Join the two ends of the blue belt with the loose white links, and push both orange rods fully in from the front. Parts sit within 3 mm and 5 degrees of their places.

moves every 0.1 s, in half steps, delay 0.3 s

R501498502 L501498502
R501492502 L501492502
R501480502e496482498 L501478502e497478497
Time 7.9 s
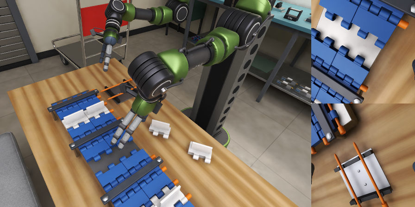C543 R455616434475589461473532591126t500425646i512574647m488574647e536581518 L492616344465593491544525586126t500575645i512426647m488426647e567554393

R501460502e496464498 L503460503e497462497
R501444502e496448498 L503442503e497446497
R503434503e496442498 L503434503e497440497
R503436503e496442498 L503434503e497438497
R501442502e497442497 L501442502e497438497
R501458502e499446498 L501458502e496442495
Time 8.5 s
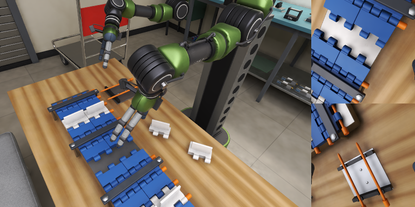C543 R454611434475589461473532591126t500425646i512574647m488574647e536577518 L492611344466593491544525586126t500575645i512426647m488426647e567550393

hold
hold
hold
hold
hold
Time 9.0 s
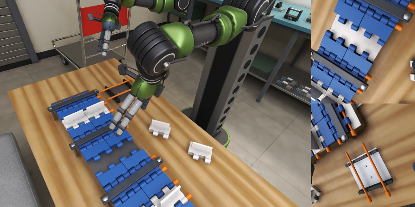C543 R455601434475589461473532591126t500425646i512574647m488574647e536567518 L492601344465593491544525586126t500575645i512426647m488426647e567539393

B501505498
B502513495
B504524490
B506534486
R508498490 B507544482
B508551480
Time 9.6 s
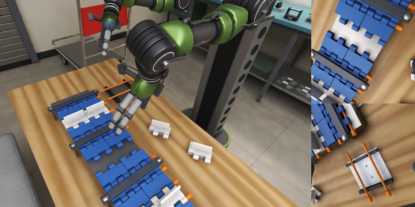C543 R455601434475589461474532591126t500425646i512574647m488574647e537566517 L492600344466593491545525586126t500575645i512426647m488426647e568539391

B510556478
B511560476
B511563474
B511564473
R501498501 B511562474
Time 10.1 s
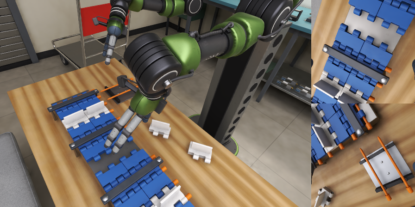C543 R462600421473589463480532593126t500425646i512574647m488574647e549566499 L493601329465593493550525583126t500575645i512426647m488426647e571538372

B511559476
B510555478
B508549480
B506541483
B505532487
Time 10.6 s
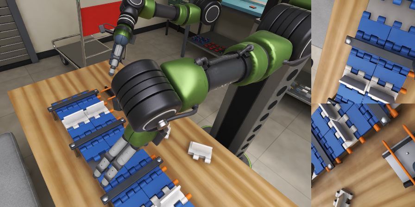C543 R470601404469589466489532594126t500425646i512574647m488574647e564566474 L492601309464593497558525578126t500575645i512426647m488426647e574539345

B504523491
B502512495
hold
hold
hold
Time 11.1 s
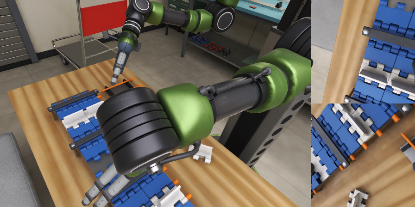C543 R474600393467589468494532595126t500425646i512574647m488574647e572566457 L491601297464593499562525574126t500575645i512426647m488426647e575539329

hold
hold
hold
hold
hold
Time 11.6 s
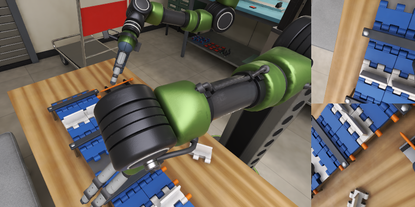C543 R474601394467589468495532594126t500425646i512574647m488574647e573566457 L490600298464593499563525574126t500575645i512426647m488426647e575539328

hold
hold
R503506510502492497500t500508500i500492500m500492500 L513504527505496503500t500491500i500509500m500509500
R504514518507486493500t500512500i500488500m500488500 L527514551513492507500t500488500i500512500m500512500
R505526528513476489500t500511500i500489500m500489500 L544526586521486512500t500488500i500512500m500512500
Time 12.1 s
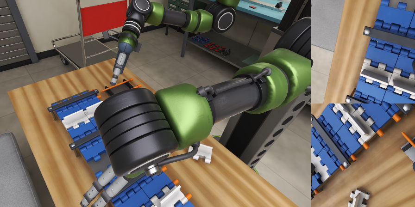C543 R474601393467589468494532595126t500425646i512574647m488574647e573566457 L490601297464593499563525574126t500575645i512426647m488426647e575539328

R505532538517468487500t500510499i500490499m500490499 L555532608526482516500t500489499i500511499m500511499
R506538543520464485500t500511500i500489500m500489500 L562536626528480520500t500489500i500511500m500511500
R507540545522462486500t500511500i500489500m500489500 L565538633529478521500t500489500i500511500m500511500
R507540545522462486500t500512500i500488500m500488500 L566540634529478521500t500488500i500512500m500512500
R506540543524462487500t500511500i500489500m500489500 L565540633530478524500t500488500i500512500m500512500
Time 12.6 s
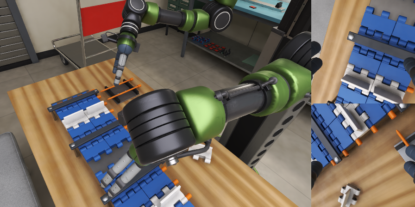C543 R475604396475592470486527595106t500438646i512561647m488561647e569565456 L495604308460591504557521580105t500562646i512440647m488440647e584548334

R507540545524462487500t500511500i500489500m500489500 L565540633529480525500t500489500i500512500m500512500
R509540543525462489500t500511500i500488500m500488500 L565540633529480525500t500488500i500512500m500512500
R509540543525460489500t500512500i500488500m500488500 L568540632526480526500t500488500i500512500m500512500
R510538541526462491500t500512500i500488500m500488500 L566538631526478526500t500488500i500512500m500512500
R508534537525466493500t500503499i500497499m500497499 L561536618521480525500t500496499i500503499m500503499
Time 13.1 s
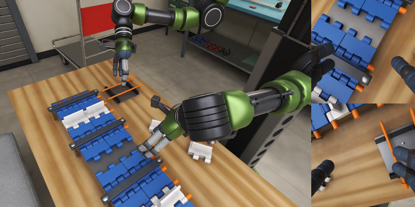C543 R476613405490597480463515592073t500454646i512544647m488544647e559562455 L507612334445582514541512590071t500545646i512457647m488457647e608563349

R507530532521470495500t500514497i500489498m500489498 L553530602518484523500t500485497i500512498m500512498
R505524523515476496500t500503499i500498499m500498499 L540524578514488518500t500496499i500503499m500503499
R506516516511484498500t500516496i500488498m500488498 L529516555511492513500t500484496i500512498m500512498
R503510510t500498501i500500501m500500501 L518510533507494507500t500504501i500498501m500498501
Rt500508498i500493499m500493499 Li500498501m500498501
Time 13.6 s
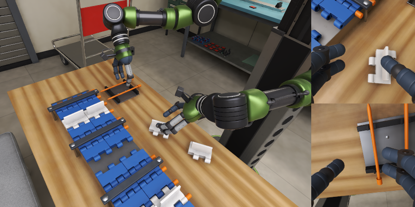C543 R478620414499600495442504581047t500467645i512531646m488531646e552559453 L519619359430569517527503596044t500531645i512470646m488470646e634568361

R502500501503498500500t500494502i500504501m500504501
Ri500503501m500503501
Rt500494502 Lt500501501
R502498501
hold
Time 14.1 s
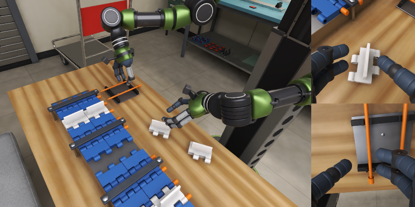C543 R478623416500600500436500577030t500477643i512524645m488524645e550558452 L522621366426565517523500597038t500528645i512473646m488473646e641568364

hold
R503498502
L504498501
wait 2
L502498501
R503498500
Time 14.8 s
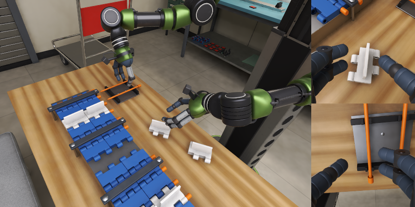C543 R478623416500600500436500577039t500471645i512528647m488528647e550558452 L522621366426565517523500597039t500529646i512473646m488473646e641568364

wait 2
L494520505499504502500t500494499i500504500m500504500
L486542512499508502500t500494499
L478560516499510502500t500495500i500504500m500504500
L474568516502510501500t500496500i500504500m500504500
L479564512t500496500i500504500m500504500
L484554508500504500500t500495500i500504500m500504500
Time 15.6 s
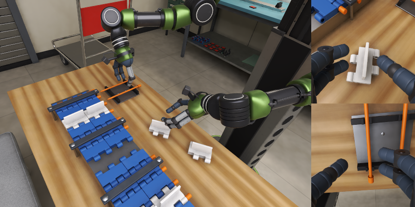C543 R478623416500600500436500577039t500471645i512528647m488528647e550558452 L521624367426564518524500597033t500525645i512475646m488475646e639568363

L491538506t500496500i500504500m500504500
L495522504t500496500i500504500m500504500
L499512502t500496500i500504500m500504500
L502504501t500496500i500504500m500504500
Lt500496500i500504500m500504500
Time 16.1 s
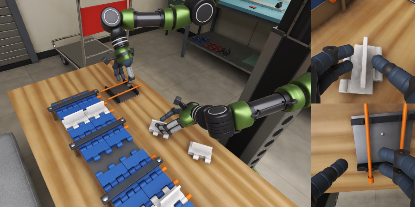C543 R478623416500600500436500577039t500471645i512528647m488528647e550558452 L517636369426564522529500596022t500519645i512480646m488480646e631568361

Lt500496500i500504500m500504500
Lt500496500i500504500m500504500
Lt500496500i500504500m500504500
Lt500496500i500504500m500504500
Lt500495500i500504500m500504500
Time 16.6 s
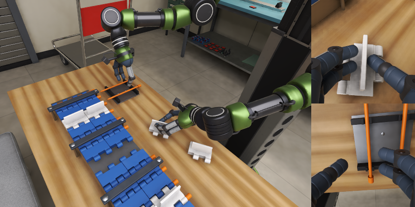C543 R478623416500600500436500577039t500471645i512528647m488528647e550558452 L517637370426564522529500596011t500514645i512486646m488486646e630568361

Lt500501500i500505500m500504500
Lt500497499i500502499m500502499
Lt500491496i500506497m500506497
Lt500484492i500509495m500509495
Lt500484492i500510495m500511495
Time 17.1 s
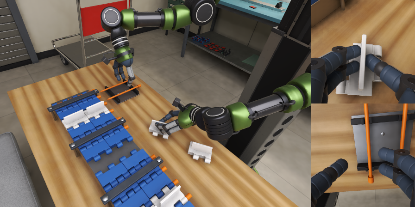C543 R478623416500600500436500577039t500471645i512528647m488528647e550558452 L517637370426564522529501596003t500510646i512490647m488490647e630568361

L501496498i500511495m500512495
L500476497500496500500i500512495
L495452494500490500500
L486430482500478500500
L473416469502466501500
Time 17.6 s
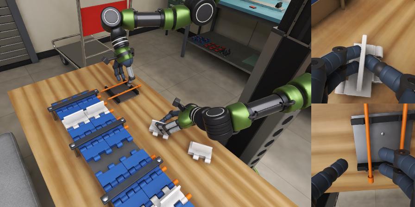C543 R478623416500600500436500577039t500471645i512528647m488528647e550558452 L517637370426564522529500596001t500508645i512490646m488490646e630568361

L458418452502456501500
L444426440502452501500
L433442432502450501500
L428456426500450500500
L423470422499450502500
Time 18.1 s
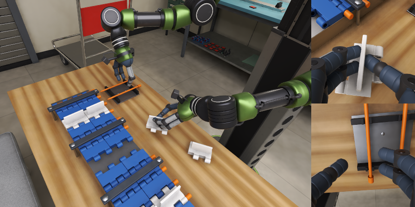C543 R478623416500600500436500577039t500471645i512528647m488528647e550558452 L513625365424564510513500599001t500508645i512490646m488490646e634568362

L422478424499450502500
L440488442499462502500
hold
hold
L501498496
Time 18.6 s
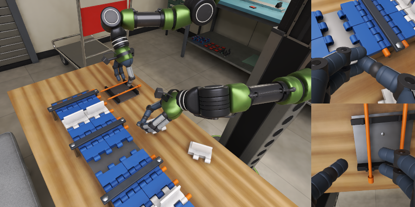C543 R478623416500600500436500577039t500471645i512528647m488528647e550558452 L498617350425564484480500598000t500502642i512496644m488495644e627568360

Lt500498500i500502500m500502500
L506500505t500501501i500499501m500500501
L518506523501496498500t500508502i500493501m500493501
L532514545502492497500t500519503i500484502m500484502
L551522573502486494500t500525502i500479501m500479501
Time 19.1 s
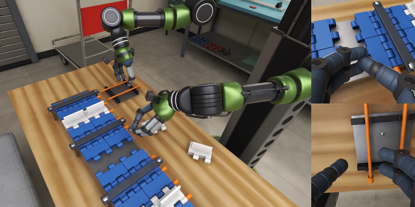C543 R478623416500600500436500577039t500471645i512528647m488528647e550558452 L494616346427564477470500595000t500502642i512495644m488495644e624567359

L564526590503484492500i500482501m500482501
L573530604503482492500
L573530604503480492500
L567528595503482495500
L558522581503484495500
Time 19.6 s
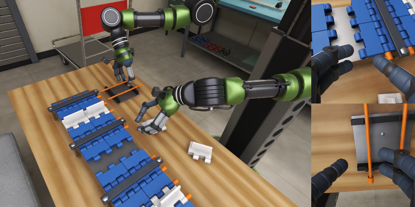C543 R478623416500600500436500577039t500471645i512528647m488528647e550558452 L500619355430566473464500593031t500525645i512477646m488477647e631568361

L545518561
L532512545504492498500
L520508527
hold
hold
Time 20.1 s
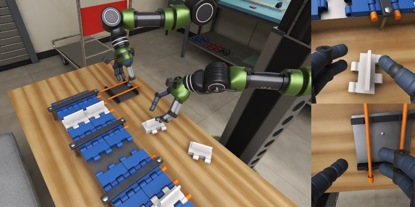C543 R478623416500600500436500577039t500471645i512528647m488528647e550558452 L512625372437570466454501589040t500529645i512472646m488472647e639568361

hold
hold
L495514497498502499500t500496500i500505500m500505500
L489530495498504499500
L484544491498506499500m500505500
L483548490500506500500t500496500i500505500m500505500
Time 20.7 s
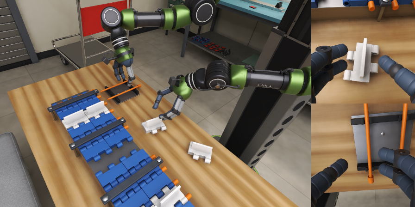C543 R478623416500600500436500577039t500471645i512528647m488528647e550558452 L515626376438570466452500588040t500529645i512472646m488472647e640568360

L486544492t500496500i500505500m500505500
L489536495m500505500
L495528497t500496500i500505500m500505500
L497518498t500496500i500505500m500505500
Lm500505500
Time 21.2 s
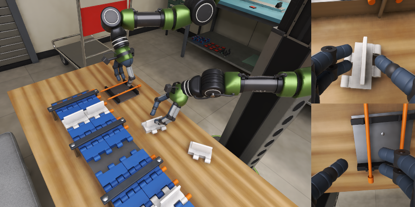C543 R478623416500600500436500577039t500471645i512528647m488528647e550558452 L512633374437571467454501589029t500524645i512478646m488478647e636568361

Lt500496501i500505500m500505500
Lt500496501i500505500m500505500
Lt500496500i500505500m500505500
Lt500495500i500505500m500505500
Lt500494500i500505500m500505500
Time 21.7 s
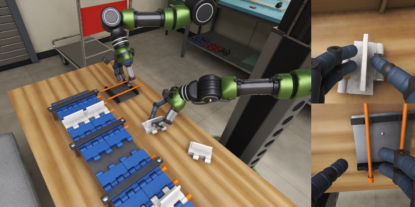C543 R478623416500600500436500577039t500471645i512528647m488528647e550558452 L511638374437571468455500589016t500518645i512485646m488486647e634568362

Li500505500m500506500
Lt500497500i500505500
L503494500t500496498i500502499m500503498
L501474498t500490495i500506497m500507496
L496450492500498500500t500484492i500510495m500511494
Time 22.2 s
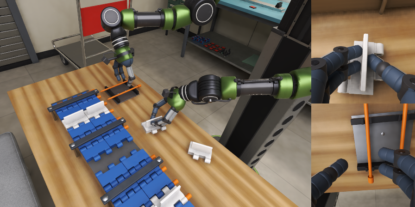C543 R478623416500600500436500577039t500471645i512528647m488528647e550558452 L511638374437571468455500589004t500512646i512491647m488491647e634568362

L481424474500494500500t500484492i500512494m500513494
L465408456500490500500
L449412434500488500500i500512494
L436426417500488500500
L428446404500488500500
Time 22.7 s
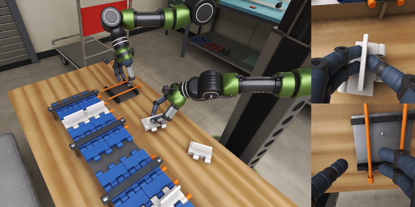C543 R478623416500600500436500577039t500471645i512528647m488528647e550558452 L510632373437571467454500589001t500510645i512492647m488492647e635568362

L422460400500486500500
L420476396500486500500
L418486395499486502500
L419496393499488502500
L421502397499488502500
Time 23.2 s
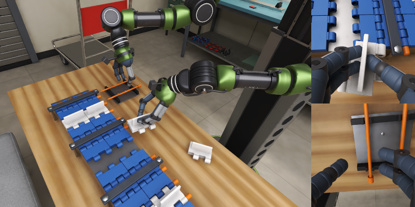C543 R478623416500600500436500577039t500471645i512528647m488528647e550558452 L497618357440571463447500585000t500510645i512492646m488493647e626568362

L430508405500488500500
L439512420500490500500
L455512439500492500500
L470512456
L485508477
